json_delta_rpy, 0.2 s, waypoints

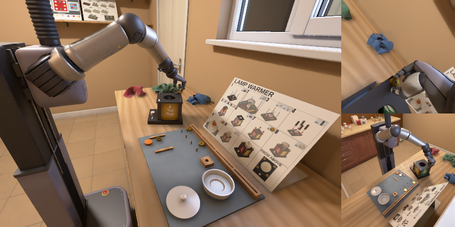R 596 74 148, 0 1 -100, 100 -1 0, 8, tips 5 24 103, 15 52 105, 5 37 56, -8 34 50. Base. Camera 232 -715 458, 33 82 -47, 93 -36 2

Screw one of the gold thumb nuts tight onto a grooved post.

{"arm": {"position": {"x": -1.1, "y": -2.3, "z": 0.9}, "rotation": {"roll": -0.5, "pitch": 0.3, "yaw": -6.4}, "grip": 0.00, "thumb": {"thumb_x": 15.2, "thumb_y": 33.0, "thumb_z": -15.5}, "index": {"index_x": 5.6, "index_y": -33.1, "index_z": -19.4}, "middle": {"middle_x": 0.0, "middle_y": 0.0, "middle_z": -1.8}, "ring": {"ring_x": 0.0, "ring_y": 0.0, "ring_z": -0.8}}, "base": {"forward": 0.0, "left": -0.1, "turn_left": 0.0}}
